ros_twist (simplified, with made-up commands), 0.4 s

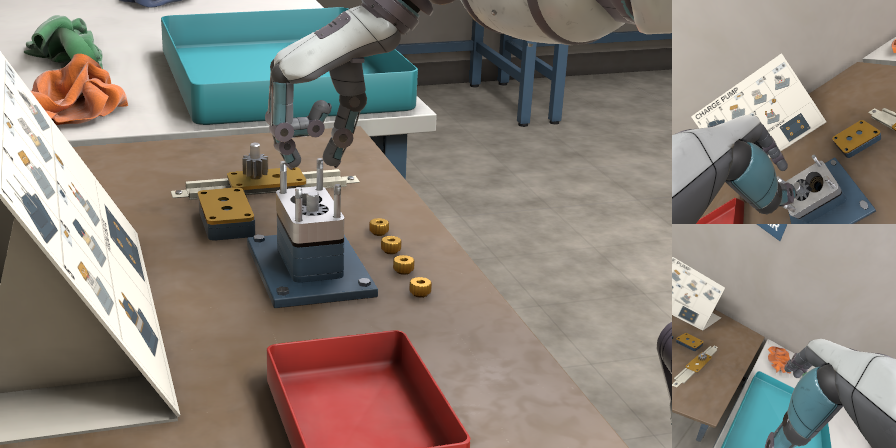R 544 -429 444, 0 0 -100, 100 0 0, 119, tips 21 -14 152, 30 130 154, 6 130 155. L 705 176 156, 4 0 -100, -99 -12 -4, 11, tips 21 -36 153, 23 -80 155, 9 -54 93. Camera 837 1342 585, -12 -91 -40, -99 13 1

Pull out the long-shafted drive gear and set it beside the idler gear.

right_twist: {linear: {x: 0.000, y: 0.000, z: 0.000}, angular: {x: 0.00, y: 0.00, z: 0.00}}
right_gripper: {position: 0.119}
right_thumb: {thumb_x: 0.000, thumb_y: 0.000, thumb_z: 0.000}
right_index: {index_x: 0.000, index_y: 0.000, index_z: 0.000}
right_middle: {middle_x: 0.000, middle_y: 0.000, middle_z: 0.000}
left_twist: {linear: {x: 0.000, y: 0.006, z: -0.013}, angular: {x: 0.00, y: 0.01, z: 0.00}}
left_gripper: {position: 0.012}
left_thumb: {thumb_x: 0.000, thumb_y: 0.000, thumb_z: 0.000}
left_index: {index_x: 0.000, index_y: 0.000, index_z: 0.000}
left_middle: {middle_x: 0.000, middle_y: 0.000, middle_z: 0.000}
